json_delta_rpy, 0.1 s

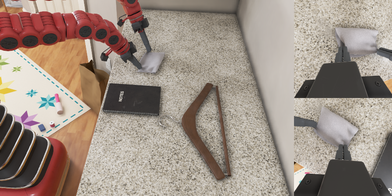R 736 113 29, 41 34 -85, 33 -92 -21, 1. L 769 239 32, 41 -25 -88, -14 -97 21, 1. Camera 840 -814 757, -5 71 -70, 100 8 1

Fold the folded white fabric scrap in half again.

{"right": {"position": {"x": 0.0, "y": 0.1, "z": 0.0}, "grip": 0.00}, "left": {"position": {"x": 0.0, "y": 0.1, "z": 0.0}, "grip": 0.00}}
